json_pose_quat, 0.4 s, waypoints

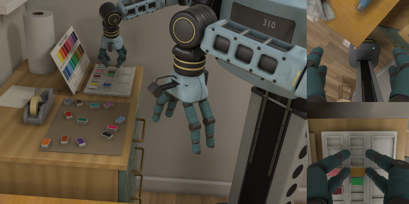R 177 -612 856, -19 -23 -96, -78 62 0, 24, tips 19 -20 131, 19 20 131, -19 21 131, -19 -22 131. L 431 92 1027, 0 0 -100, 0 -100 0, 112, tips 19 66 131, 19 -66 131, -19 -66 131, -19 66 131. Base. Camera 872 551 1446, -54 -68 -49, -80 59 6
{"right": {"position": [0.177, -0.612, 0.856], "rotation": [0.134, 0.429, -0.891, 0.062], "gripper": 0.024, "thumb": [0.019, -0.020, 0.131], "index": [0.019, 0.020, 0.131], "middle": [-0.019, 0.021, 0.131], "ring": [-0.019, -0.022, 0.131]}, "left": {"position": [0.431, 0.092, 1.027], "rotation": [0.001, -1.000, 0.000, 0.001], "gripper": 0.112, "thumb": [0.019, 0.066, 0.131], "index": [0.019, -0.066, 0.131], "middle": [-0.019, -0.066, 0.131], "ring": [-0.019, 0.066, 0.131]}, "base": [0.000, 0.000, 0.000]}

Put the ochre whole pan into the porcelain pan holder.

{"right": {"position": [0.172, -0.624, 0.847], "rotation": [0.136, 0.429, -0.890, 0.067], "index": [0.019, 0.020, 0.130], "middle": [-0.019, 0.018, 0.131], "ring": [-0.019, -0.017, 0.130]}}
